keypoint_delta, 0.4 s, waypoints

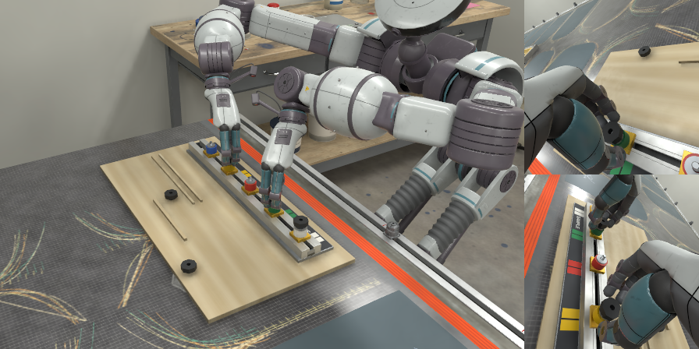R -80 714 1288, -1 100 -3, 13 -3 -99, 38, tips 21 29 153, 34 87 155, 9 87 154. L 37 716 1099, 0 100 -2, 23 2 97, 37, tips 21 -29 153, 34 -87 155, 9 -87 154. Base. Camera 806, 0 52 86, 100 -1 0

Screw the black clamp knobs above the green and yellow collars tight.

R496500499482500478534499521t500505500i500495500m500496500 L494498500472501485543499512t500495500i500506500m500505500 B500500500
